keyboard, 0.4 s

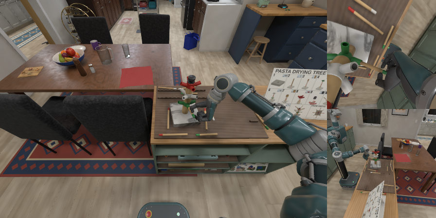R 141 503 380, -81 58 6, 54 79 -31, 8, tips 18 30 106, 18 61 108, 7 44 65, -10 43 58, -22 41 52. Base. Head 0 50. Camera 667, 0 77 64, 100 0 0

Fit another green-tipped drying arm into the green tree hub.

> d6 r5 s2 z4 thumb -1 2 0 middle -1 1 5 ring 0 -1 3 little 0 -1 3
